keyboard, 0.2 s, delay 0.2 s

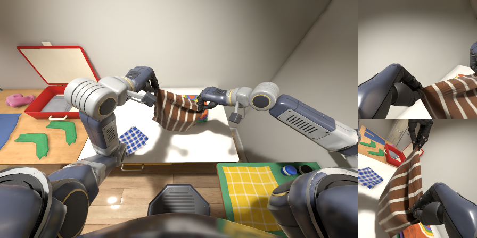R 96 403 347, -28 94 20, -77 -34 54, 0, tips 12 44 124, 21 46 124, 1 51 127, -12 47 122, -28 49 110. L -90 300 356, 21 88 43, -23 47 -85, 0, tips 16 -42 125, 22 -51 126, 6 -46 126, -12 -47 122, -27 -49 110. Base. Head 0 54. Camera 1430, 0 81 58, 100 0 0

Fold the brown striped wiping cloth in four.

R> d4 r5 s2 thumb -3 -20 13 index 2 17 9 middle 0 12 4 ring -1 9 1 little -2 8 2
